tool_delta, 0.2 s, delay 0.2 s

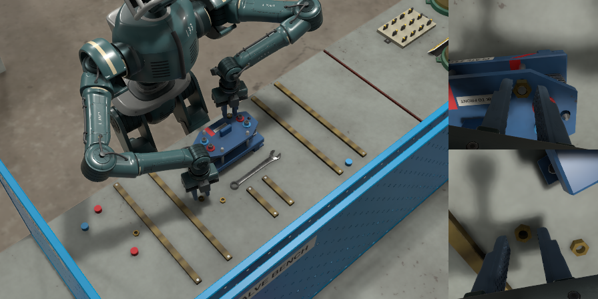R -81 1517 973, 0 100 0, 92 0 39, 31. L 14 1408 1230, 0 100 0, 93 0 36, 25. Base. Camera 2364, 0 80 61, 100 0 0

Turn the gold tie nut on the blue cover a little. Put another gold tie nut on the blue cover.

R500500500 L500500498500500398500
